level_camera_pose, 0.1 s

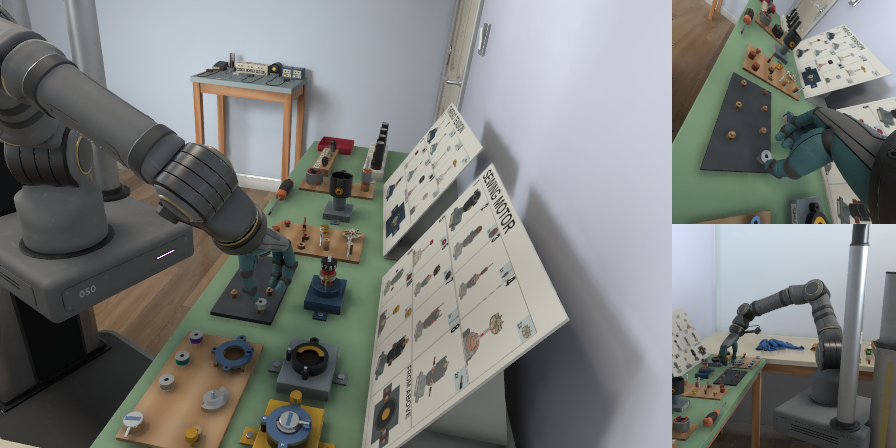R -64 365 508, 0 100 1, 64 -1 76, 28, tips 13 19 105, 20 60 106, 5 58 105. Base. Camera 411, 4 45 89, 100 -9 0
R484591377500600501564499576028t500500500i500500500m500500500 B500500500

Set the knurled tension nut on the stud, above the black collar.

R482593376500600500564500577023t500503499i500497499m500498499
